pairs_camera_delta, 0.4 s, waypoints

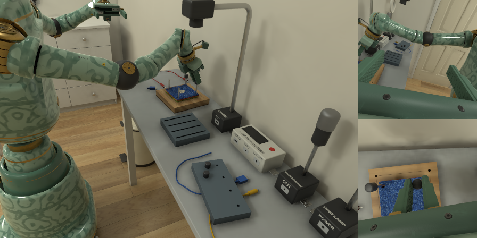R 77 -169 1070, 33 61 72, 59 46 -67, 17. L -292 -451 1075, 44 57 -70, -89 16 -43, 110. Base. Camera 558, 4 -83 -55

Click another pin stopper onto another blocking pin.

R: position x=+0 y=+3 z=+2 rotation rx=+0.1 ry=+0.0 rz=-0.1 grip=-17 | L: position x=+0 y=+0 z=-1 | base forward=+0 left=+0 turn_left=+0.0
